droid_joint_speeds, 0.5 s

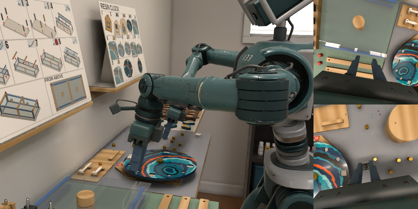R joints 96 37 -114 124 -117 70 89, 406 -113 73, 31 2 -95, 10 -100 1, 20. L joints 118 82 -121 126 -97 76 43, 383 347 141, 20 0 -98, -1 -100 0, 35. Torso joints 438. Base. Camera 149 1116 482, 23 -95 -22, -97 -24 2

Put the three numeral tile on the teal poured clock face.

[-0.13, -0.55, 0.11, -0.19, 0.02, 0.21, 0.52, 0.92, 0.00, 0.00, 0.00, 0.00, 0.00, 0.00, 0.00, 0.68, 0.000, 0.000, 0.000, 0.000]
